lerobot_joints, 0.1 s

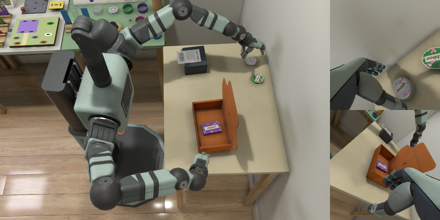R joints 155 50 18 111 21 -44 -100, 436 -235 962, 1 1 -100, 18 98 1, 55, tips 13 6 105, 17 73 105, 4 74 106, -10 74 102. L joints 120 29 19 67 27 -8 -21, 661 392 872, 1 0 -100, -93 -37 -1, 81, tips 13 9 104, 17 -88 104, 3 -89 105, -11 -90 102. Torso joints 655. Base. Camera 422 -620 2155, -11 46 -88, 99 12 -5
{"right_j1.pos": 155.5, "right_j2.pos": 49.9, "right_j3.pos": 17.8, "right_j4.pos": 111.2, "right_j5.pos": 20.8, "right_j6.pos": -43.9, "right_j7.pos": -100.1, "right_grip.pos": 68, "right_thumb_x.pos": 12.6, "right_thumb_y.pos": 5.6, "right_thumb_z.pos": 104.7, "right_index_x.pos": 17.2, "right_index_y.pos": 72.7, "right_index_z.pos": 105.0, "right_middle_x.pos": 3.7, "right_middle_y.pos": 73.5, "right_middle_z.pos": 105.5, "right_ring_x.pos": -10.3, "right_ring_y.pos": 73.9, "right_ring_z.pos": 102.1, "left_j1.pos": 119.7, "left_j2.pos": 29.2, "left_j3.pos": 19.4, "left_j4.pos": 67.4, "left_j5.pos": 27.4, "left_j6.pos": -8.5, "left_j7.pos": -20.5, "left_grip.pos": 100, "left_thumb_x.pos": 13.0, "left_thumb_y.pos": 9.0, "left_thumb_z.pos": 103.6, "left_index_x.pos": 17.4, "left_index_y.pos": -88.3, "left_index_z.pos": 104.5, "left_middle_x.pos": 3.5, "left_middle_y.pos": -89.0, "left_middle_z.pos": 105.2, "left_ring_x.pos": -10.8, "left_ring_y.pos": -89.6, "left_ring_z.pos": 102.2, "t1.pos": 655.3, "forward.pos": 0.0, "left.pos": 0.0, "turn_left.pos": 0.0}

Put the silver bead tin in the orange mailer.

{"right_j1.pos": 155.5, "right_j2.pos": 49.9, "right_j3.pos": 17.8, "right_j4.pos": 111.2, "right_j5.pos": 20.8, "right_j6.pos": -43.9, "right_j7.pos": -100.1, "right_grip.pos": 68, "right_thumb_x.pos": 12.7, "right_thumb_y.pos": 5.0, "right_thumb_z.pos": 104.0, "right_index_x.pos": 17.2, "right_index_y.pos": 73.0, "right_index_z.pos": 104.7, "right_middle_x.pos": 3.5, "right_middle_y.pos": 74.0, "right_middle_z.pos": 105.8, "right_ring_x.pos": -10.3, "right_ring_y.pos": 74.2, "right_ring_z.pos": 102.1, "left_j1.pos": 115.5, "left_j2.pos": 29.0, "left_j3.pos": 19.7, "left_j4.pos": 66.4, "left_j5.pos": 25.3, "left_j6.pos": -6.2, "left_j7.pos": -19.7, "left_grip.pos": 81, "left_thumb_x.pos": 13.0, "left_thumb_y.pos": -4.0, "left_thumb_z.pos": 104.6, "left_index_x.pos": 17.3, "left_index_y.pos": -78.3, "left_index_z.pos": 105.5, "left_middle_x.pos": 3.5, "left_middle_y.pos": -79.0, "left_middle_z.pos": 105.2, "left_ring_x.pos": -10.8, "left_ring_y.pos": -79.6, "left_ring_z.pos": 102.2, "t1.pos": 655.3, "forward.pos": 0.1, "left.pos": 0.0, "turn_left.pos": 0.0}
